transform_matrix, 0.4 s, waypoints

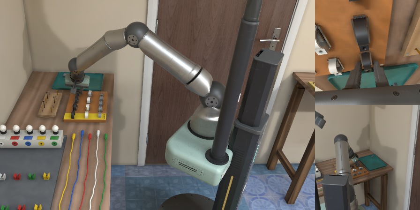R 729 47 37, 36 -35 -87, 80 59 9, 23. Base. Camera -283 1067 866, 40 -75 -53, -85 -52 8
matrix: -0.480 0.801 0.357 0.729 0.727 0.591 -0.349 0.047 -0.491 0.092 -0.866 0.037; gripper: 0.023
base: 0.000 0.000 0.000

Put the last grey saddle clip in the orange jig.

matrix: -0.479 0.801 0.359 0.731 0.726 0.592 -0.351 0.045 -0.493 0.093 -0.865 0.058
